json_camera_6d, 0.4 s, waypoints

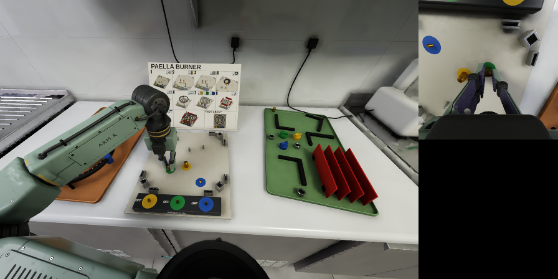R -144 86 551, 0 73 68, -100 -1 1, 14. Base. Head 3 43. Camera 488, 0 -73 -68
{"arm": {"position": [-0.144, 0.086, 0.551], "rotation": [-0.008, 0.681, -0.732, -1.000, -0.006, 0.006], "gripper": 0.014}, "base": [0.000, 0.000, 0.000], "head": [0.052, 0.750]}

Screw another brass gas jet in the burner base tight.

{"arm": {"position": [-0.143, 0.086, 0.551], "rotation": [-0.325, 0.646, -0.691, -0.946, -0.219, 0.239], "gripper": 0.000}, "base": [0.000, 0.000, 0.000], "head": [0.055, 0.749]}
